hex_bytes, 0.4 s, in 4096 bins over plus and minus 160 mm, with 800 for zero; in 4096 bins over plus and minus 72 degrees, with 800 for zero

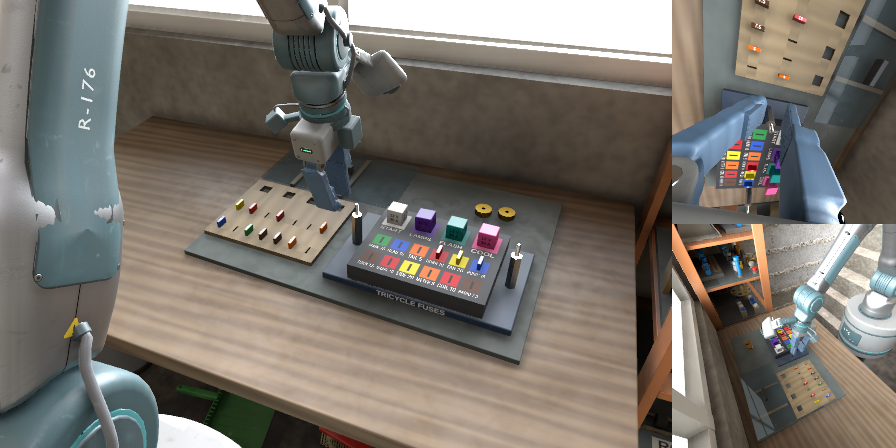R -13 447 680, 9 98 17, 44 -20 87, 23. Base. Camera 559, -2 60 80, 100 4 0

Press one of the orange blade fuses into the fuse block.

9497F7A6C8077F1800BE0800800800
